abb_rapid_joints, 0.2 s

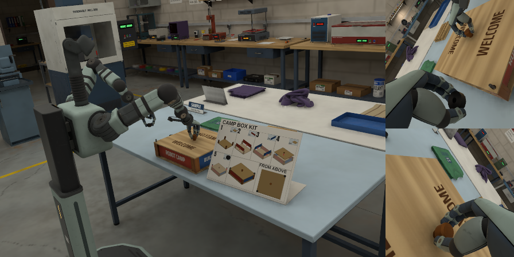R joints 120 32 47 101 35 10 -38, 576 -145 919, 2 2 -100, 96 26 3, 20, tips 13 22 104, 20 53 105, 5 56 105, -8 36 47. L joints 136 26 58 132 51 11 -8, 430 66 985, -1 0 -100, -94 34 1, 19, tips 13 -22 104, 19 -55 106, 4 -52 105, -8 -36 47. Torso joints 706. Base. Camera -475 -1592 1613, 55 76 -34, 78 -61 -10
T_ROB_R: MoveAbsJ [120.1,31.6,46.6,101.3,34.7,10.2,-37.6], vmax, fine, tool0;
T_ROB_R: g_MoveTo 19.6;
T_ROB_R: Set_thumb [12.6,21.9,103.9];
T_ROB_R: Set_index [20.4,52.5,105.0];
T_ROB_R: Set_middle [5.3,55.6,104.9];
T_ROB_R: Set_ring [-8.3,36.1,46.9];
T_ROB_L: MoveAbsJ [136.3,25.9,58.4,131.6,51.3,11.3,-7.6], vmax, fine, tool0;
T_ROB_L: g_MoveTo 19.4;
T_ROB_L: Set_thumb [12.6,-21.5,104.4];
T_ROB_L: Set_index [18.7,-55.4,105.5];
T_ROB_L: Set_middle [4.4,-51.6,105.3];
T_ROB_L: Set_ring [-8.3,-35.9,47.2];
Set_torso [705.9];
Set_base [0.0,0.0,0.0];

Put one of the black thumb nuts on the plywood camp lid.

T_ROB_R: MoveAbsJ [120.1,31.7,46.5,101.4,34.6,10.3,-37.6], vmax, fine, tool0;
T_ROB_R: g_MoveTo 4.8;
T_ROB_R: Set_thumb [15.1,45.1,95.1];
T_ROB_R: Set_index [18.1,41.0,100.6];
T_ROB_R: Set_middle [4.9,42.9,99.2];
T_ROB_R: Set_ring [-8.3,35.9,47.1];
T_ROB_L: MoveAbsJ [136.4,22.9,58.7,131.3,52.9,11.7,-2.2], vmax, fine, tool0;
T_ROB_L: g_MoveTo 4.1;
T_ROB_L: Set_thumb [16.7,-46.7,95.3];
T_ROB_L: Set_index [17.0,-37.3,98.6];
T_ROB_L: Set_middle [4.5,-44.8,102.7];
T_ROB_L: Set_ring [-8.3,-36.0,47.1];
Set_base [0.1,0.1,0.0];
